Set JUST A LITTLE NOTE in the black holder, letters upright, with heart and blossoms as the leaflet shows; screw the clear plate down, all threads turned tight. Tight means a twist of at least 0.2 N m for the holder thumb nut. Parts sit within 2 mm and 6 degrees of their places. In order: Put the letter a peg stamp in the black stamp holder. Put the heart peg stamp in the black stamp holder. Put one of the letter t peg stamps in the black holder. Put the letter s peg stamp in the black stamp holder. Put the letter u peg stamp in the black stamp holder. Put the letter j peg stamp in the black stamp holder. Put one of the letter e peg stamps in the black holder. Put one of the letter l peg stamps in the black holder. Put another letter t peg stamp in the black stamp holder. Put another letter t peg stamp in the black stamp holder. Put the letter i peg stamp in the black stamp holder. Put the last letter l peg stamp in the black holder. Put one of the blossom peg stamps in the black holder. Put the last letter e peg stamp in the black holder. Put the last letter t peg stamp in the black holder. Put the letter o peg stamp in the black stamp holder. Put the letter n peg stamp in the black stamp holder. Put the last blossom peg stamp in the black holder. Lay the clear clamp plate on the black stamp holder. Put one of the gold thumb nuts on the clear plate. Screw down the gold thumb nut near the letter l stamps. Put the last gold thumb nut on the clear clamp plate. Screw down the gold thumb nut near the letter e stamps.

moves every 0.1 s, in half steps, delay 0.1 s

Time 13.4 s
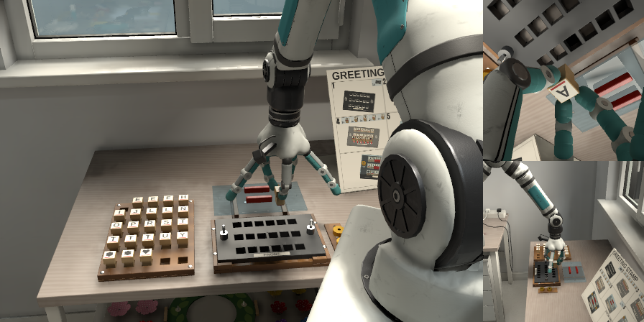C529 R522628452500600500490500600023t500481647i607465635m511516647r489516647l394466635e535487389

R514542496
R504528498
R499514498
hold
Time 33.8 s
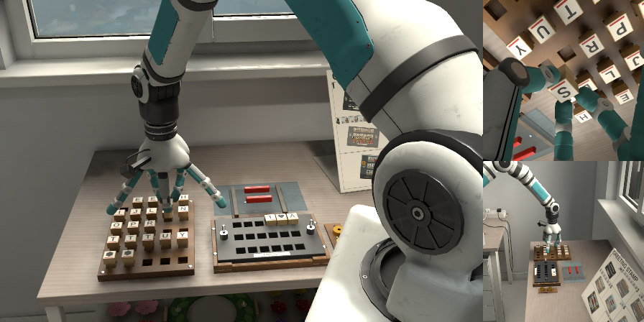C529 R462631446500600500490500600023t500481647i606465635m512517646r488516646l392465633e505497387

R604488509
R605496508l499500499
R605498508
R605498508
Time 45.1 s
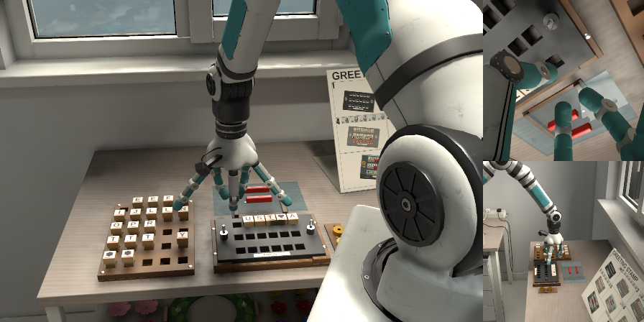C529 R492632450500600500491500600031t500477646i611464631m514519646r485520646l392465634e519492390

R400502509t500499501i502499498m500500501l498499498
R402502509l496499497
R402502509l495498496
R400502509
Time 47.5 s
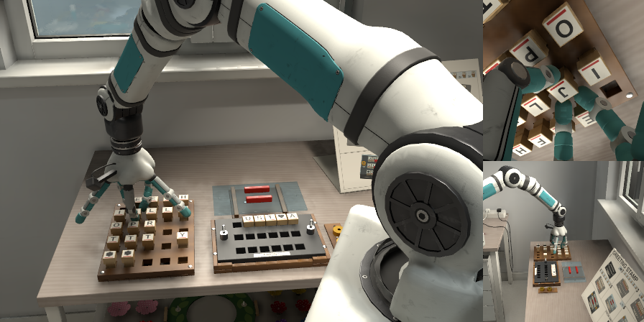C529 R442644455500600500490500600023t500481647i609465633m511515647r488517646l391464633e494519393

R501488497i498501501m500497499r500499500l502501502
R501474497i499500501
R502450499l500500499
R504426500
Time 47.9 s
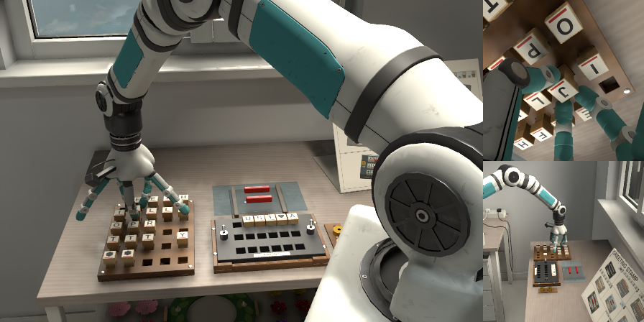C529 R442640455500600500490500600023t500481647i606465635m511515647r488517647l394465635e494517393

R527428496l501500500
R562450491
R589472487
R600488486
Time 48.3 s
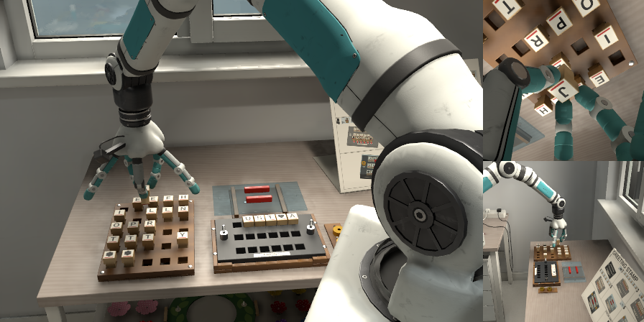C529 R451628454500600500490500600023t500481647i606465635m512515647r488517647l394466635e500505390

R600496488
R600498488
R601498485
R601498485
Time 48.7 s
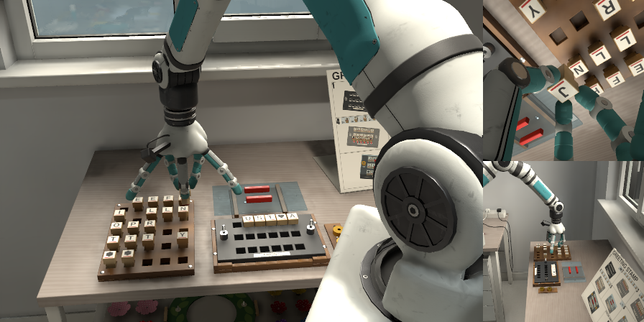C529 R470627452500600500490500600023t500481647i606465635m512515647r488517647l395466635e510495388

R598502487
R592508488
R572522488
R541538494
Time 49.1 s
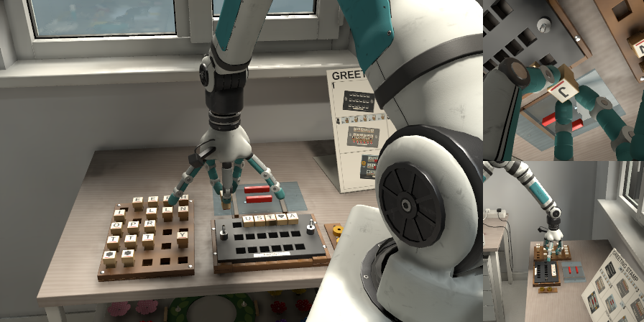C529 R493629449499600500490500600023t500481647i606465635m512515647r488517647l395466635e520489388

R518544496
R505534497
R502518499
R501506497
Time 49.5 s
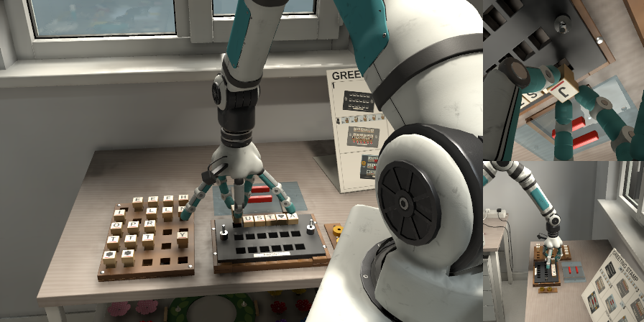C529 R497637449500600500490500600023t500481647i606465635m512515647r488517647l395466635e521493391

hold
hold
R500498500
R500500500500506500500m498498499r500498500
R502502499500516500500
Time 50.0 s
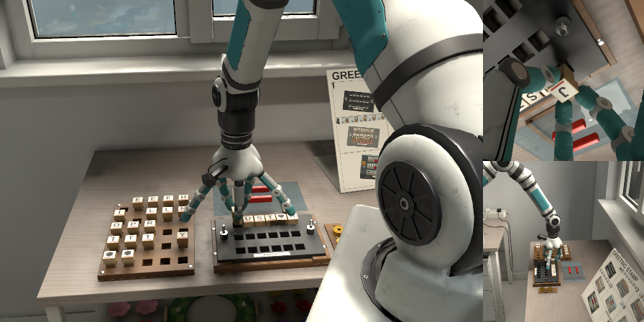C529 R497638449500600500490500600023t500481647i606465635m512515647r488517647l395466635e521493392

R502504499500516500500
R502506499500508500500
R501512497
R501518497500496500500
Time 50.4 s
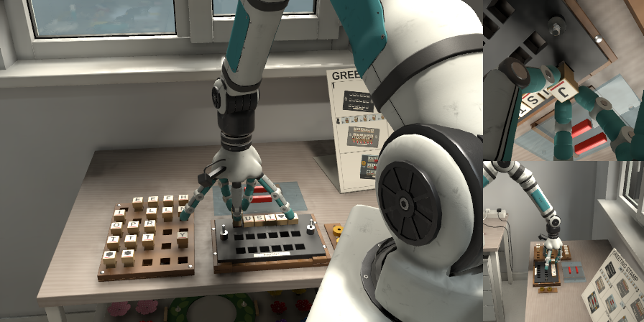C529 R497639449500600500499500600023t500481647i606465635m511516647r487517647l395466635e520494393

R501520497500494500500
R502518499
R502514499
hold
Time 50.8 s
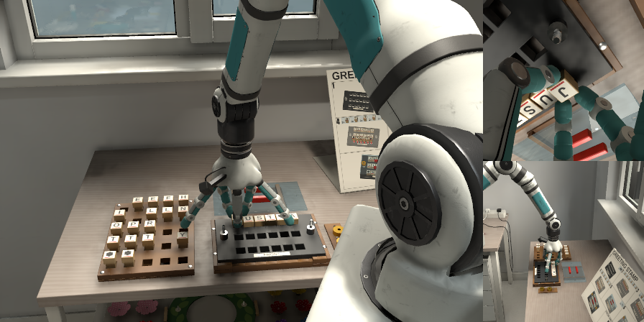C529 R497643449500600499497501600023t500481647i606465635m511516647r487517647l395466635e519497395

R500500500
hold
hold
Rt500502499m500498499
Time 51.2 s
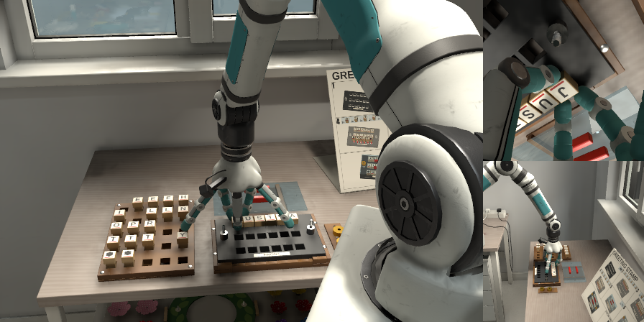C529 R497644449500600499497501600023t500481647i606465635m511515647r487516647l395466635e519498395

Rt500501500m500499500r500499500
Rt500499500m500501500r500501500
Rm501501500
R501500497m501501500r499502500
Rt500499500m501502500
Rt500497500m502503500r497504500
Rt500496499m503504500r497504500
Rm502502500r497504500
Rt500498500
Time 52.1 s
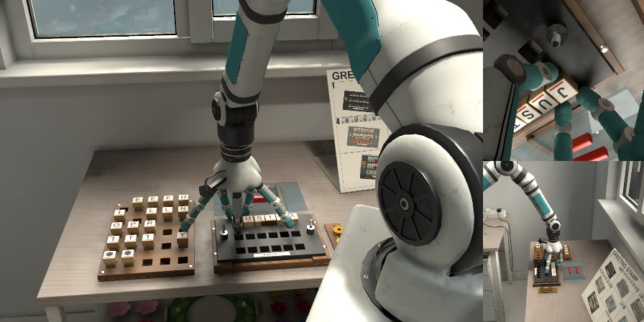C529 R497644449500600499497501600028t500478647i606465635m512517647r486519647l395466635e519498395

R502496499t500500501m501501501r498502501
R502482499
R498464501501498502500t500501500i502499498m501501500r501499500l498499499
R483446506i504499496r502498500l495499497
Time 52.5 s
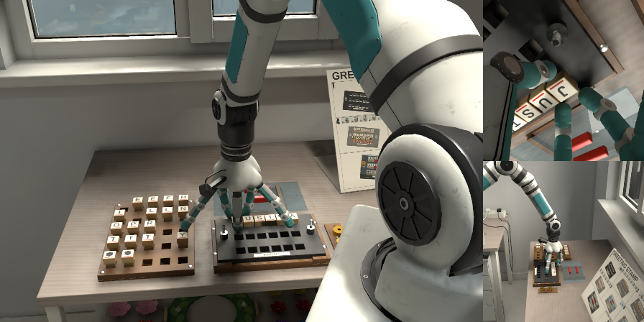C529 R497643449500600499497501600034t500476647i606465635m514519647r483522647l395466635e519497395

R463440511500498500500i505498495l495498496
R436458524i505499496r502498500l496499496
R416482533500498500500m500499500
R407498537500496500500
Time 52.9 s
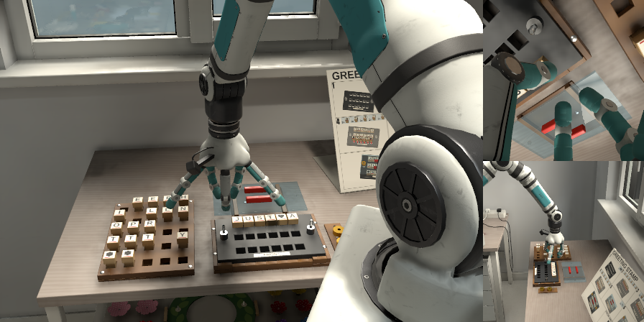C529 R489632452500600500495500600032t500476647i611464631m514520647r485520647l390464631e518494391

R405502538i501500499l498500499
R406502535500498500500l499500499
R408504535
R412508535501498502500
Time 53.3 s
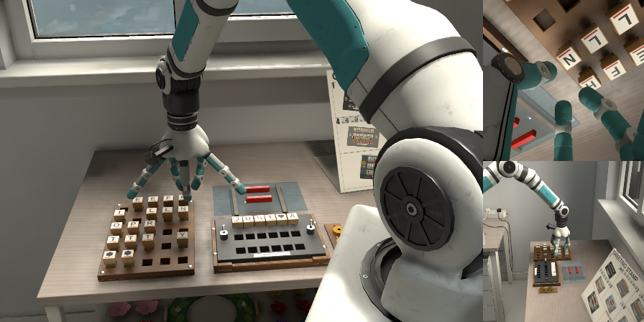C529 R468633460501600499493501600031t500476647i612464629m514519647r486519647l387464629e508504394

R420516531501498502500
R444530522501498502500
R469542510501498502500
R489538505501498502500
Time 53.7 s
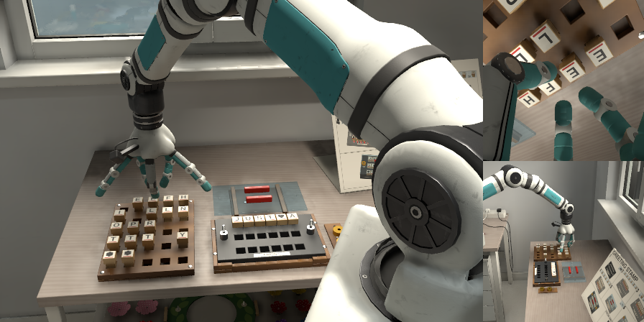C529 R451637467501600499492501600031t500476647i613464629m514519647r486519647l388464629e499518398

R498526501
R502512499503498501500
hold
hold
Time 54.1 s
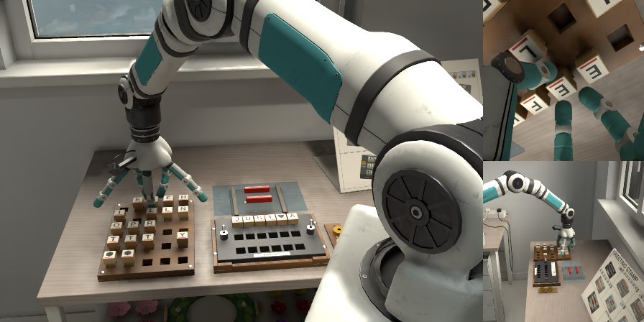C529 R449644468500600500491500600031t500476647i613464629m514519647r486519647l387464629e498524399

hold
R501498497t500504500m498497500r503497500
R503500496t500505500m497496500r503495500
Rt500505500m497496500r504495500
Rt500501499m499499499r501498499
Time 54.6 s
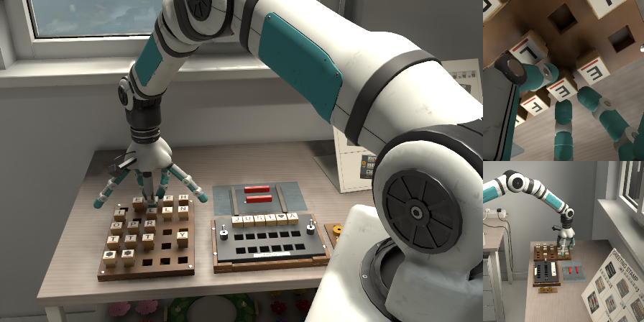C529 R449644468500600500490500600026t500479647i613464629m513517647r488517647l387464629e498523399

Rt500502498i498500502m499499498r501498498l501500501
R501496497i496501504m499499499l502500502
R501480497t500504499i495501504m499498500r501497499
R501460497l503501503
